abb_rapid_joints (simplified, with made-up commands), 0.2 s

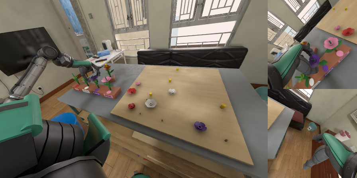R joints 123 73 -67 108 88 -98 34, 482 -323 1134, 0 0 -100, 100 0 0, 96, tips 15 -12 123, 21 106 124, 4 106 125, -13 107 122, -28 104 102. L joints 128 131 -85 111 93 -77 -17, 300 604 970, 9 4 -100, -99 -9 -9, 53, tips 14 -13 125, 24 -81 125, 6 -81 126, -10 -40 62, -21 -40 56. Torso joints 164. Base. Head 45 30. Camera 165 64 1216, 49 61 -62, 69 -71 -16
T_ROB_R: MoveAbsJ [123.3,73.4,-67.0,108.1,87.5,-97.9,33.6], v10, fine, tool0;
T_ROB_R: g_MoveTo 96.0;
T_ROB_R: Set_thumb [14.9,-12.0,123.1];
T_ROB_R: Set_index [21.1,105.6,124.2];
T_ROB_R: Set_middle [3.9,106.3,125.3];
T_ROB_R: Set_ring [-12.5,106.7,121.6];
T_ROB_R: Set_little [-28.1,104.4,102.2];
T_ROB_L: MoveAbsJ [128.2,131.0,-84.9,110.7,93.0,-77.0,-16.6], v10, fine, tool0;
T_ROB_L: g_MoveTo 53.0;
T_ROB_L: Set_thumb [14.3,-13.1,124.7];
T_ROB_L: Set_index [23.6,-81.2,125.4];
T_ROB_L: Set_middle [6.1,-81.0,125.7];
T_ROB_L: Set_ring [-10.3,-40.5,62.0];
T_ROB_L: Set_little [-21.4,-40.0,55.8];
Set_torso [164.2];
Set_base [0.0,0.0,0.0];
Set_head [44.9,29.7];

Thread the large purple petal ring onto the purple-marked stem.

T_ROB_L: g_MoveTo 58.1;
T_ROB_L: Set_thumb [14.3,-10.4,124.7];
T_ROB_L: Set_index [23.6,-82.6,125.5];
T_ROB_L: Set_middle [6.1,-84.0,125.7];
T_ROB_L: Set_ring [-10.3,-40.5,64.0];
T_ROB_L: Set_little [-21.4,-40.0,57.8];
